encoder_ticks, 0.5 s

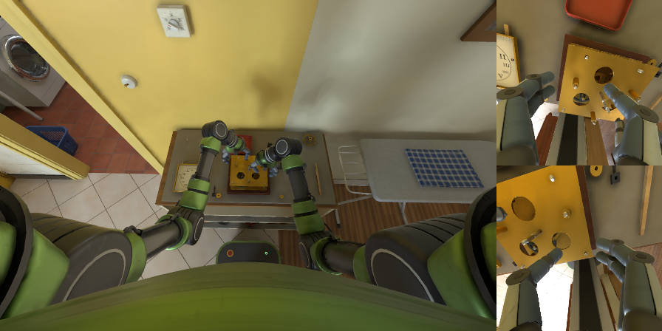R joints -12 1 103 37 -88 115, 470 -74 157, -1 0 -100, -16 -99 0, 50, tips 0 -34 145, 12 33 147, -12 33 147. L joints -12 12 89 37 -87 112, 540 57 156, 0 0 -100, 12 -99 0, 74, tips 0 46 146, 12 -45 147, -12 -44 147. Torso joints 817. Base. Head 0 63. Camera 97 0 953, 45 0 -89, 0 -100 0
1915,2059,3221,2467,1045,3356,50,0,-34,145,12,33,147,-12,33,147,1913,2186,3062,2473,1061,3319,74,0,46,146,12,-45,147,-12,-44,147,817,0,0,2048,2049,2764

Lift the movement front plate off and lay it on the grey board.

1916,2049,3161,2470,1100,3312,50,0,-34,145,12,34,147,-12,33,147,1913,2186,2994,2477,1115,3277,74,0,47,146,12,-45,147,-12,-45,147,817,0,0,2048,2049,2764
